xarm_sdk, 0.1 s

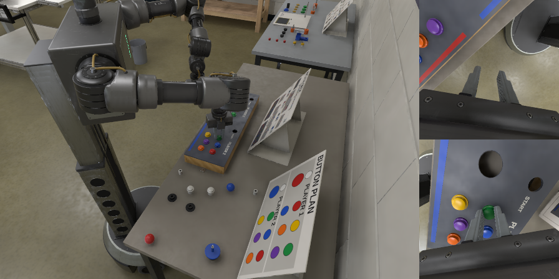R 457 -47 73, 0 0 -100, 100 0 0, 20. L 403 180 116, 0 0 -100, -100 -3 0, 32. Base. Camera 250 -889 907, 13 70 -70, 98 -20 -1
right.set_servo_cartesian([457.1, -47.0, 72.9, 179.9, -0.1, 89.8])
right.set_gripper_position(157)
left.set_servo_cartesian([402.6, 180.4, 116.1, 180.0, 0.3, -88.1])
left.set_gripper_position(248)
base.move(0.0, 0.0, 0.0)

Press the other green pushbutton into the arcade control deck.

right.set_servo_cartesian([456.5, -46.4, 75.7, 179.9, -0.2, 89.8])
right.set_gripper_position(0)
left.set_servo_cartesian([402.5, 180.6, 116.5, 180.1, 0.2, -88.1])
left.set_gripper_position(244)
